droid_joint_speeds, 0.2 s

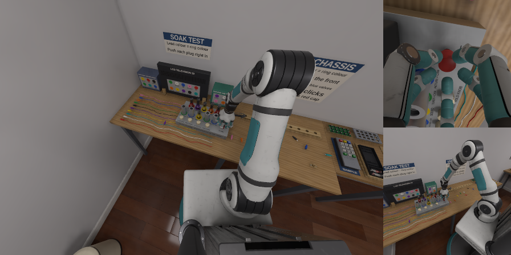R joints 7 31 116 1 33 -121, 525 -53 105, 0 1 -100, -41 91 1, 32, tips 0 -24 147, 23 -7 146, 14 20 146, -14 20 147, -23 -7 147. Torso joints 724. Base. Camera 12 185 857, 55 -1 -84, -2 -100 0

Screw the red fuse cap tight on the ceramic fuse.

[0.00, 0.12, -0.02, -0.01, -0.09, -0.68, 0.80, 0.000, 0.000, 0.000, 0.000, 0.000, 0.000, 0.000, 0.000, 0.000, 0.000, 0.000, 0.000, 0.000, 0.000, 0.000, 0.000, 0.000, 0.000, 0.00]
